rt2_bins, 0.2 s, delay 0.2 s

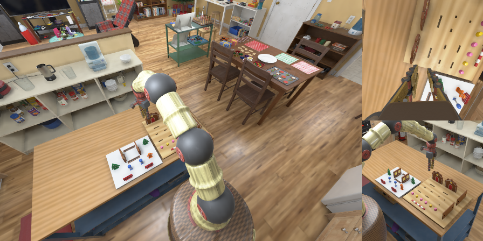R 753 -43 1035, 0 1 -100, -97 -26 0, 26. Base. Camera 44 147 1846, 50 -36 -78, -58 -81 0

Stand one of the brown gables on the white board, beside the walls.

0 139 114 127 127 127 105 205 128 128 128
